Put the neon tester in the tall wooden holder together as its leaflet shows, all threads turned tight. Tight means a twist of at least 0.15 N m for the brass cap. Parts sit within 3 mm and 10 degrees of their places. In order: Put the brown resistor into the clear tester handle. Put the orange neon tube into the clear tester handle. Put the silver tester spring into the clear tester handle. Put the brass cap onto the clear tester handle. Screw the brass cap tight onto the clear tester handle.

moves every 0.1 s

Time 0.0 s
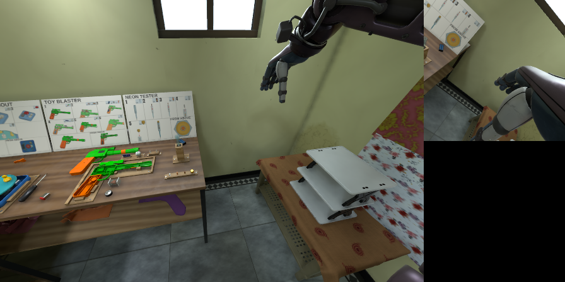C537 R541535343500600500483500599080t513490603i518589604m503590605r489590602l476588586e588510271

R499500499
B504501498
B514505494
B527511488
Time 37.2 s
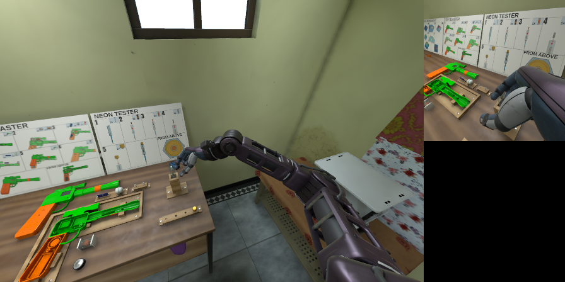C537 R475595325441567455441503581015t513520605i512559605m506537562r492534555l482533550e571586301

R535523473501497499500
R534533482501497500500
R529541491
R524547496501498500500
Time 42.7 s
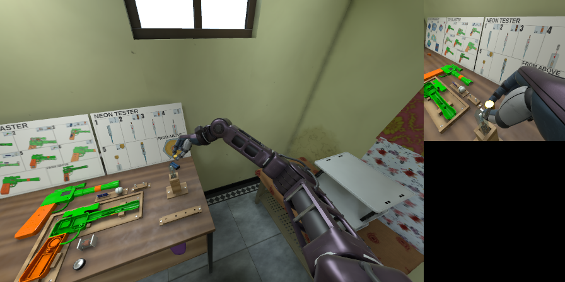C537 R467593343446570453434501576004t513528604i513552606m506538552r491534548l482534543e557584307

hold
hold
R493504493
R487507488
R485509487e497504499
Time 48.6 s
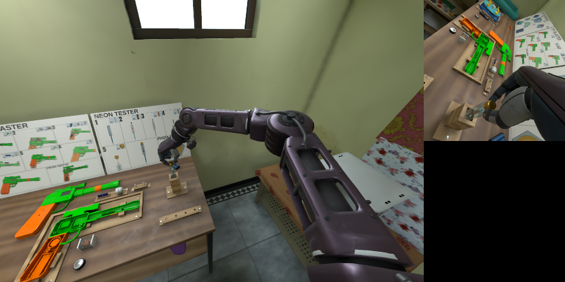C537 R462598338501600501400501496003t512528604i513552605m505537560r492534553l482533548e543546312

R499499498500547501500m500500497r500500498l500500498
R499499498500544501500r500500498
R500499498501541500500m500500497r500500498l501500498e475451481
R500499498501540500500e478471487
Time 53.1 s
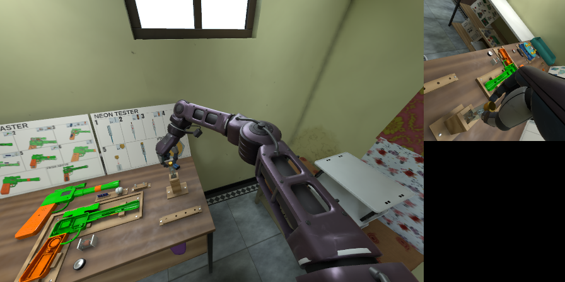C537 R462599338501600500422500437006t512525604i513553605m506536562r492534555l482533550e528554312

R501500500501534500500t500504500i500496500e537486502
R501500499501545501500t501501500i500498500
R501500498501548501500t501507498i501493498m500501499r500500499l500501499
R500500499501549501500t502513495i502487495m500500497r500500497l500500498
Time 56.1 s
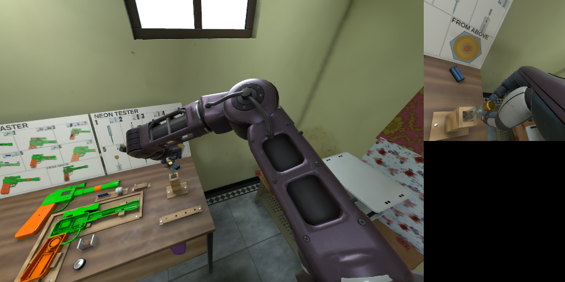C537 R462599338500600501528499596009t513524604i513555606m506536556r492535549l481535543e518530305

R499500500499465499500t500499500m500500504l501499504e527493504
R500500500499446499500m500501503r500500502
R501500499499437499500m500500502r500500502l500500501e551500508
R501499498499437500500m500500502l500500501
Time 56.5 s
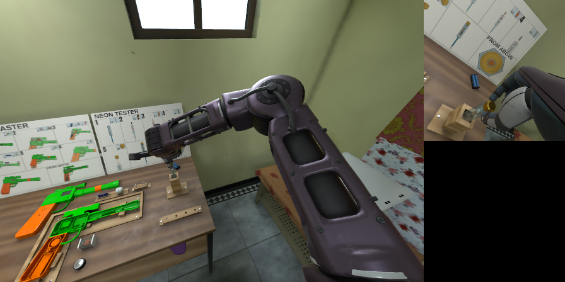C537 R462599338501600500472500596010t512523604i513556606m505537560r492534553l482534548e531530307

R500499498500442500500r500500502l500500501
R499499499500447501500m500500502r500500502l500500501
R499500499499450501500
R499499500499453501500e517527507
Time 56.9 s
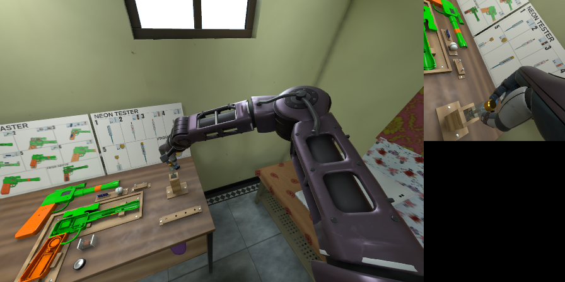C537 R462599338502600501416501554010t512523604i513556606m505537562r492534555l482534549e544536310

R499499500499453500500l501499501
R498499499500450500500
R499500499500446500500
R499500499499441500500e464534505
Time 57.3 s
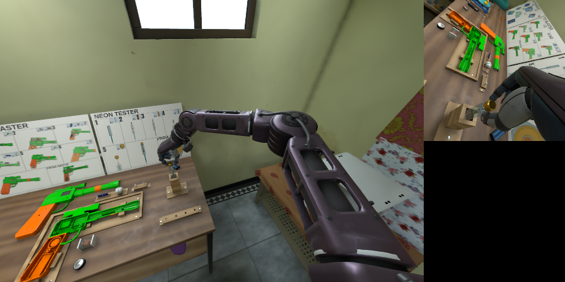C537 R462599338501600501400501492010t512523604i513556606m505537563r492534555l482533550e543550313

R499500498499439500500e447518501
R498500497499454501500
R498499498500476501500
hold
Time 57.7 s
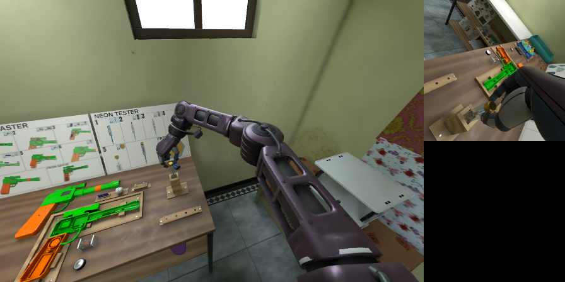C537 R462599338500600500422500437010t512523604i513556606m505537563r492534555l482533550e529556312

R500499499501499499500
hold
Rt500504500i500494500e498495500
hold
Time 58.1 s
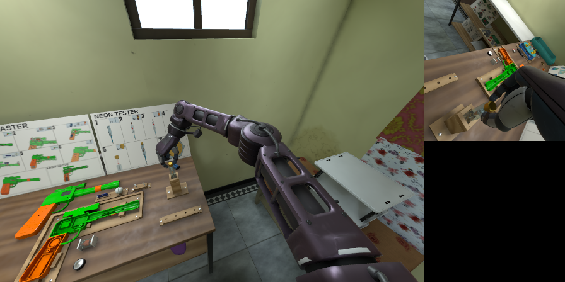C537 R462599338500600500423500437009t512524604i513555606m505537563r492534555l482533550e528555312

R500499499501507499500t500504500i500493500
R500500500501523499500t500501500i500496499e526490501
R501500500501539500500t501507498i502491497m500500499r500500499
R502500499501547501500t502514496i503486495m500500497r500500497l500500498
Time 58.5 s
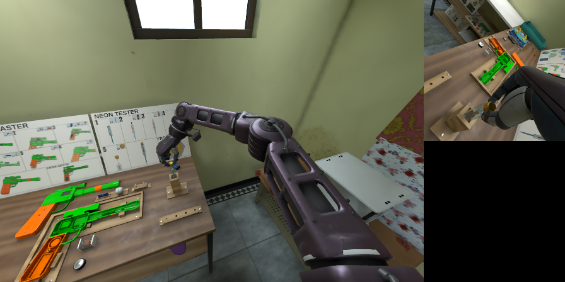C537 R462599338502600501409502458005t512525605i513550606m505537562r492534555l482533550e535551313

R501500499501549501500t502517494i503483493e532469495
R500500499501549501500t503515495m500500497
R500499498501549501500m500500497r500500498l501500498e500444485
R500499498501546501500r500500498
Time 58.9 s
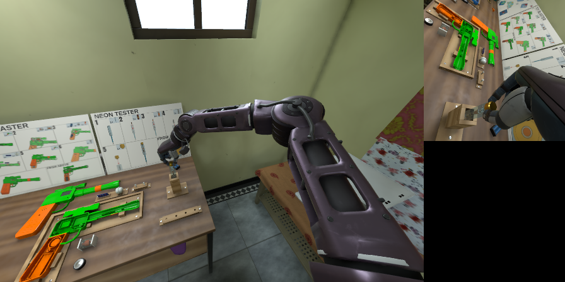C537 R462599338502600501402501520003t511527604i513550606m505537559r492534552l482533548e543537310

R500500498501543501500m500500497r500500498l501500498e460432469
R500499499501540501500r500500498l500500498
R501499499501538500500e453458469
R501499499500538500500t504515495m500500498r500500498l500500498e472484484
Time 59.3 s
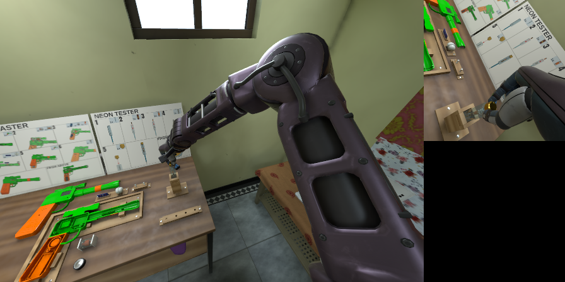C537 R462599338501600501426500567003t511527604i513550606m505537556r492534550l483533545e527515298

R500499499501543500500e487503499
R500499499501547501500e491514508
R499499499502548500500m500501498r499501499l500501499e489522512
R499499499502549500500e486528514
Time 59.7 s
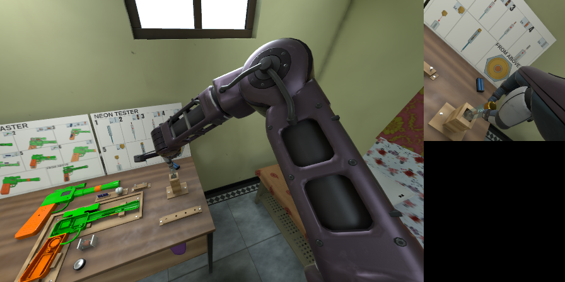C537 R462599338501600500475500597004t513527604i513550606m506537554r492534549l482533544e523518299

R499499499501549500500e482534514
R500499499501543500500e483533512
R500500498501526500500r500501499l500501500
hold
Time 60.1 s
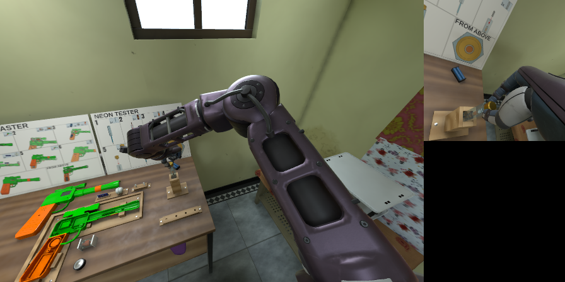C537 R462599338501600501528499596004t513527604i513550605m506538553r491535548l482534543e518529304

Rt503513496i503486495r500501499
Rt502508498i501490497r500501499l500501499
Rt502505499i501493498
Ri500493498r500501500l500500501
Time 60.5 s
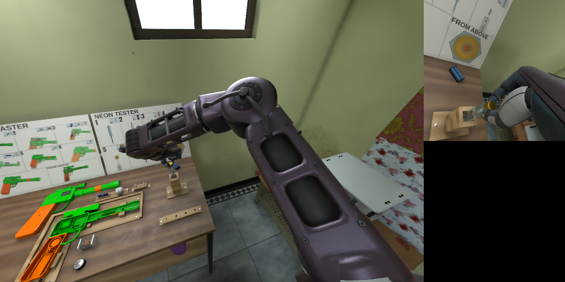C537 R462599338501600501529498596005t513527604i513551606m506538553r491536547l482535542e517530304

Rt501502499i501497499r500500501l500500501
Rt500500499i501500500r500499500
Rt500498500i501502500
Rt500496500i500503500
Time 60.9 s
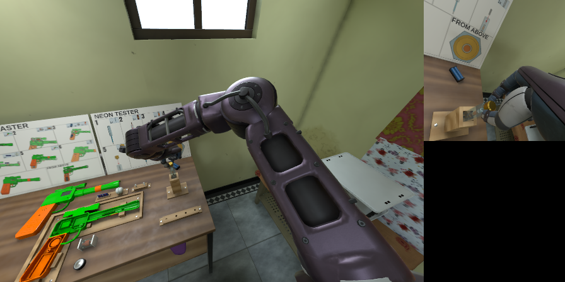C537 R462599338501600501529498596007t513525604i515552606m506538553r492535547l481535543e517530304

Rt500497500
Rt500499500
Ri500502499m500499503r500500501l500500501
R499499499500499500500i499501499m500498506r500499505l501498503
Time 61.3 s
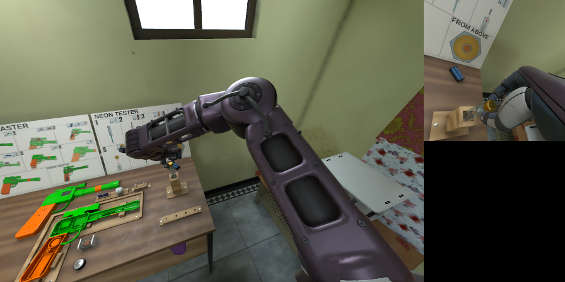C537 R462599338501600501529498596010t513523604i514555606m506538553r492535547l481535543e517530304

R499499500499481500500m500498506r500499504l500499503e520507508
R500499500499458499500m500500505l501498505
R501500500499442499500i499500500m500500504r500500504
R501499499499436500500m500500502
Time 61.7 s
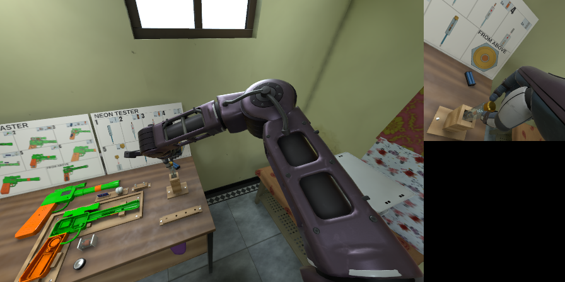C537 R462599338502600501486500599010t513523604i513555605m506536560r492534552l482533549e528531307

R500500498499438500500t499500500m500500502r500500503e547510507
R500499499499443500500l500500501
R500500499500447500500r500500501
R499499500499450501500
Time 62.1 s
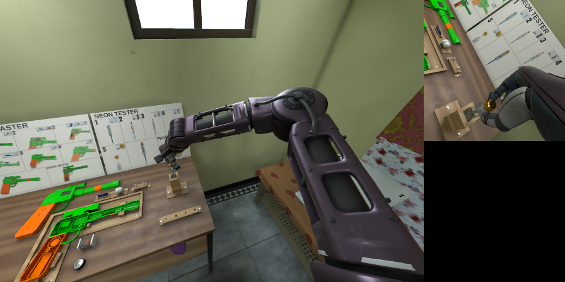C537 R462599338502600501421501562010t512523604i513556605m506536562r492534555l482533550e543536310

R499499500499452501500e511528507
R499499500499451500500
R499499499500448500500
R499500498499444500500
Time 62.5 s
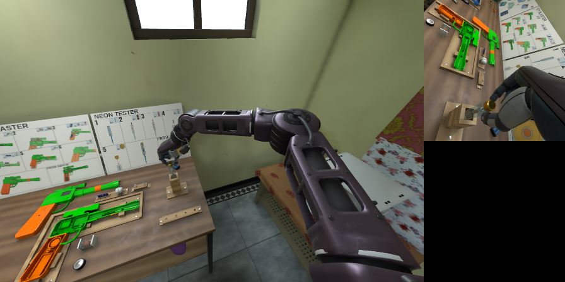C537 R462599338502600501400502503010t512523604i513556605m506536562r492534555l482533550e544549312

R499500499499440500500e458525502
R498500498499443500500e447506497
R497499497500463500500
R498498498501484500500
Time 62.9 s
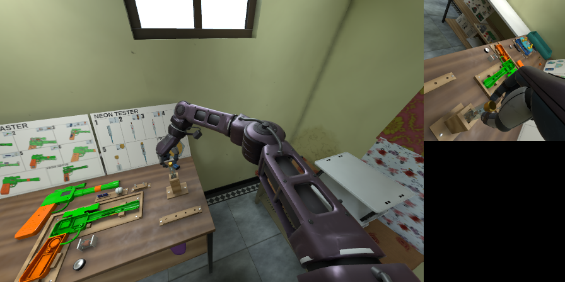C537 R462599338501600500421501439010t512523604i513556605m506536562r492534555l482533550e529554312

hold
hold
R500500500t500501500i500499500
R500500500499503500500t500504500i500496500
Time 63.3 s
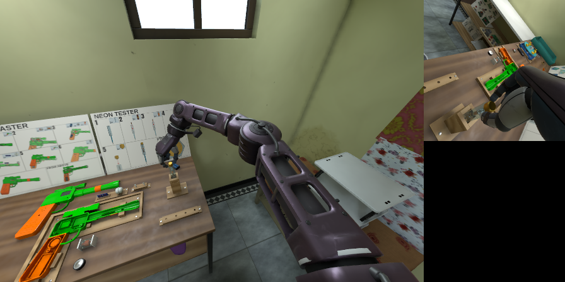C537 R462599338501600501423501436010t512524604i513555605m506536562r492534555l482533550e528554312

R501500500500518500500
R501500500500535500500i500496500
R502500499501546500500i500499500e543482501
R501500498501548500500t501504499i501495499l500500499
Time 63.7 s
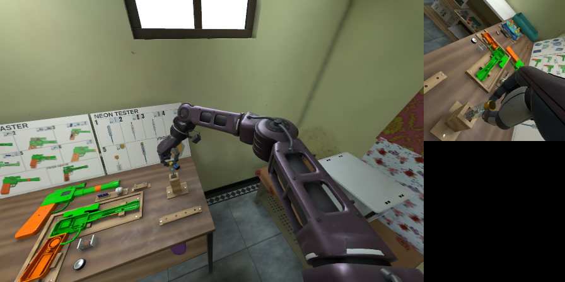C537 R462599338501600500405501469006t512526604i513553606m506536562r492534555l482533550e538551313

R500500498501548500500t502510497i502488496m500500498r500500498l501500498e523461493
R499499499500548501500t502515495i503483494m500500497
R499499499501547501500t502514495i502485494r500500497l501500498
R499499498501545501500t502515495i502485494m500500497l501500498e474437477
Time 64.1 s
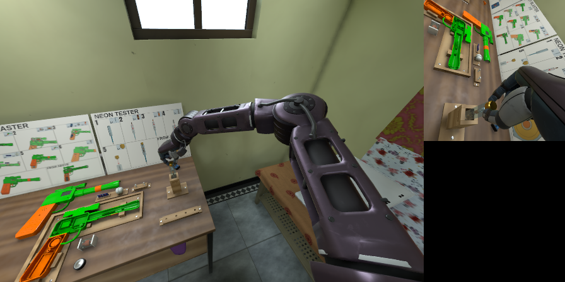C537 R462599338501600500404501529003t512528604i513551605m506536560r492534553l483533548e543535309

R500499498501542500500m500500497r500500498e465443474
R501499499500541500500t502514495i502486495r500500498l500500498e471465481
R500499499500541500500t502509497i502491497m500500497r500500498l500500498e484491494
R500499500501544501500t501505498i501493498r500500498e490509504
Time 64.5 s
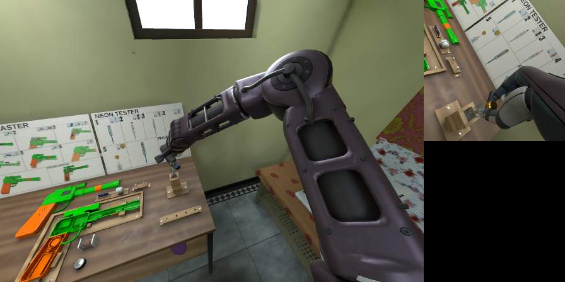C537 R462599338502600500433501574003t512528604i513552605m506536557r492534551l483533546e533521303

R499499500502546501500t501507498i501491497m500500497r500500498l500501498e489521510
R499499499501548501500t501509498i501489497r500501498e481521508
R499499499501549500500t502512497i502488496m500501498
R500499499501549500500t502514496i502487496r500501499l500501499
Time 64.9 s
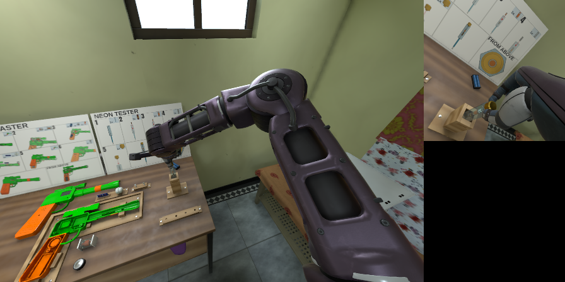C537 R462599338500600500489500599004t512527604i513551605m506537554r492534549l482534544e526527305

R500499499501544500500t502511497i502490497r500501499e469514499
R500499499500528500500t501506498i501494498
Rt501507498i501492498r499501499
Rt501506498i500494498
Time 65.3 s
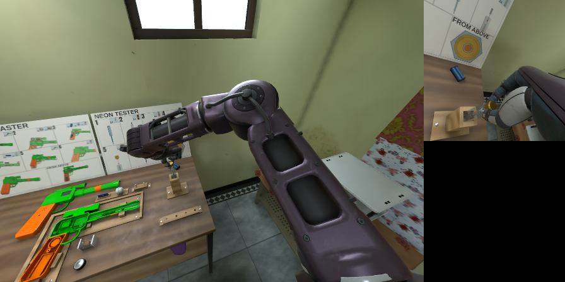C537 R462599338500600500529500596004t512527604i514551605m506538553r492535548l482535543e518531305

Rm500500501
Rt501506498
Rt501503499i501497499
Rt500499500i501500500m500500499
Rt500497500i500503500m500500499
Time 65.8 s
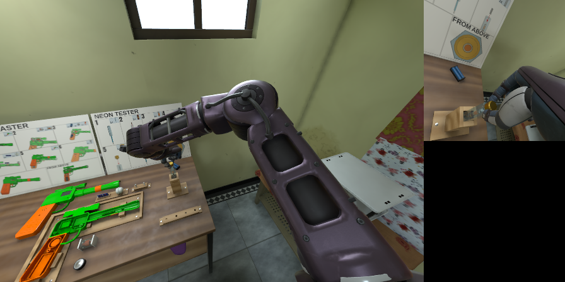C537 R462599338501600500528500596005t512527604i514552605m506537554r491536547l482535543e518531305

Rt500497500i500503500
hold
Rm500499503r500500501l500500501
R499500500500484500500i499501500m500499506r501497503l501498502e512495501
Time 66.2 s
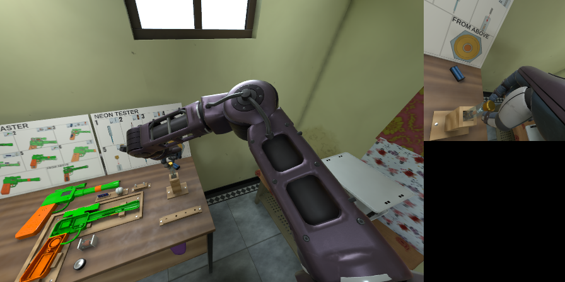C537 R462599338501600500528500596009t512524604i514555605m506537553r491536548l482535543e518531305

R500500500500461500500m500499506r500499505l500499504
R501500499500443500500m499500505r500499503l500499503e546497508
R501499498499436500500m499500502r500500502
R500499498499438500500m500500502r500500502l500500501e545508507
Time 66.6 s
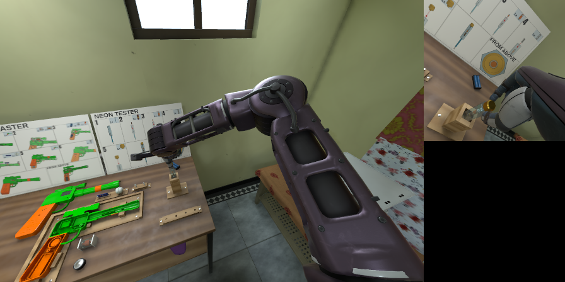C537 R462599338501600500467501594009t512524604i513556605m505536560r492534552l482533547e532530307

R499499499500444500500m500500502l500500501
R499499499500449501500r500500502l500500501
R499499499499452501500r500500502l500500501
R499499500499453501500l501500501e515531508
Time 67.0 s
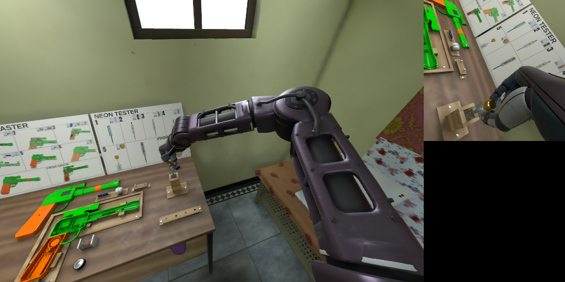C537 R462599338502600500414501551009t512524604i513556605m505536562r492534554l482533548e544536310

R499499500499452501500l501500501
R499500499500449500500r500500501l500500501
R499500499500445500500l500500501
R499500499500440500500e461531504
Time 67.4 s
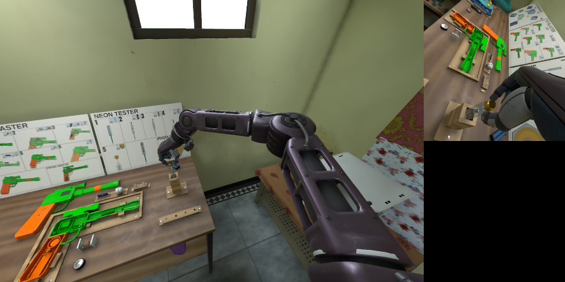C537 R462599338502600501401502489009t512524604i513556605m505536562r492534555l482533549e542551313

R498500498499440500500e445513499
R498499497499459501500
R498499498500480500500
R500499499
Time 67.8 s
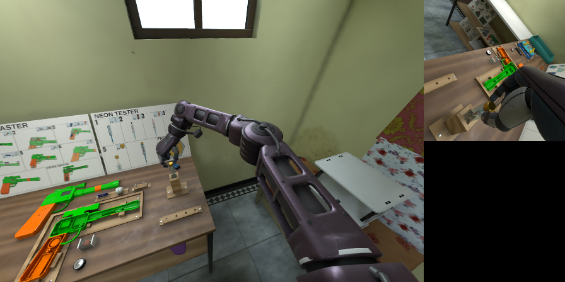C537 R462599338500600500422500437009t512524604i513556605m505536562r492534556l482533550e529555312

hold
hold
Rt500504500i500495500
R500500499501503500500e506495500
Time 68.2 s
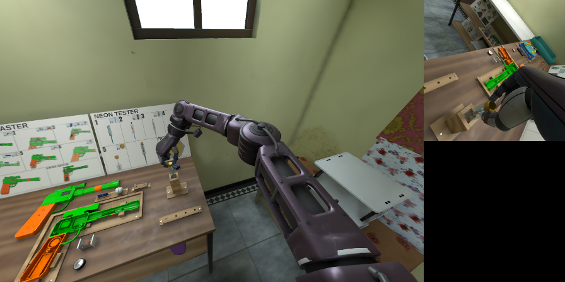C537 R462599338501600500422501437007t512525604i513554606m505536562r492534556l482533550e527555312

R500500499501518500500i500494500e522491502
R501500500501535500500t500499500i500498499
R501499499501546500500t501505499i501493498r500500499e542480500
R501499499500548501500t502512496i502488495m500500498r500500497l500500498
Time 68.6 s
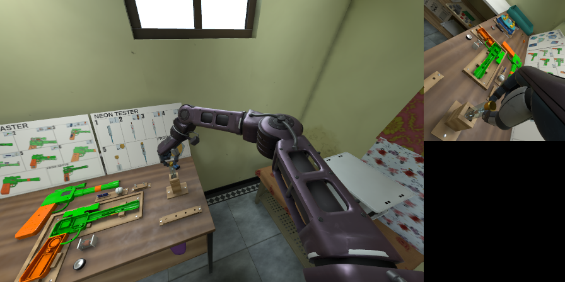C537 R462599338502600501403502476005t512527604i513552605m505536562r492534555l482533550e538550313

R500499498501549501500t502516495i503483494m500500497l501500498e523460492
R500499499501548501500t502514495
R500499498501547501500m500500497r500500498l501501498e488438481
R499499498501544501500r500500498
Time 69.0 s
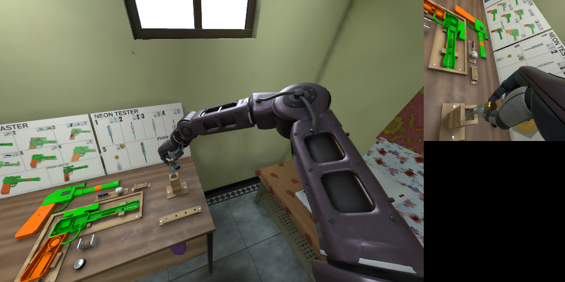C537 R462599338501600501407501537003t512528604i514551605m505536558r492534552l483534547e542533309

R500499498501541501500m500500497r500500498l500500498
R500499499500538500500r500500498l500500498e452453468
R501499499500538500500t503512496i502486494m500500497r500500498e467476480
R500499499501542501500t503514496i502484494r500500498l500500498e484498495
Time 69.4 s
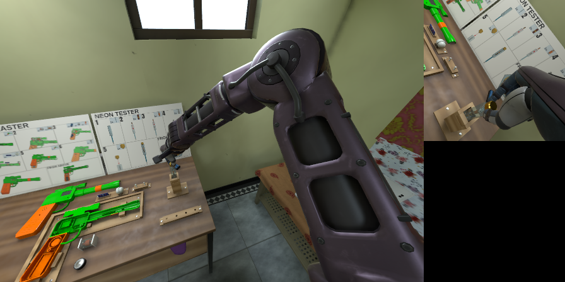C537 R462599338501600500436501577003t512528604i513551605m505536555r492534550l482534545e527515298

R500499499501546501500t503512496i502486494m500500498r500501498e492512506
R499499499501549501500t502514496i503484494m500501498l500501499e491521512
R499499499501548500500t502514495l500501499e487527514
R499499499501549500500r500501499e484533514
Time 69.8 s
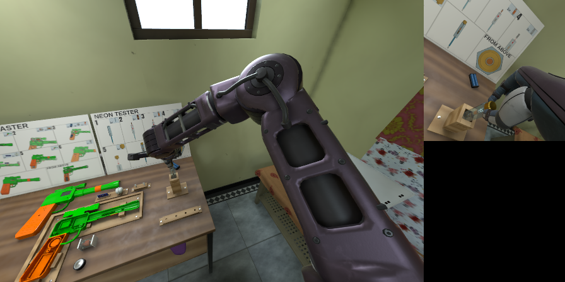C537 R462599338500600501494499600004t512528604i514550605m505537553r492535548l482535543e523521301

R499499499500545500500l500501499e482535512
R500499499500531500500
hold
Rt503512496i501487495r499501499
